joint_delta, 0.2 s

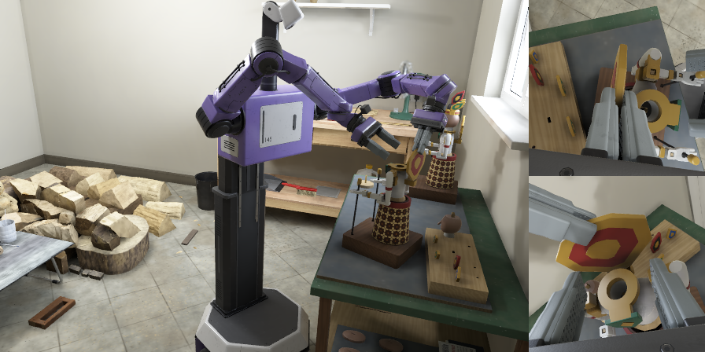R joints 141 -8 62 107 45 63 120, 484 156 378, 83 28 -48, 14 -94 -31, 61. L joints 121 52 67 88 -22 -88 155, 558 197 389, 7 -50 -86, -99 -15 1, 7. Torso joints 769. Base. Camera 1241 -988 750, -73 60 -34, 63 78 3

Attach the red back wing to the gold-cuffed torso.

L499501499501499502498515 B500500500
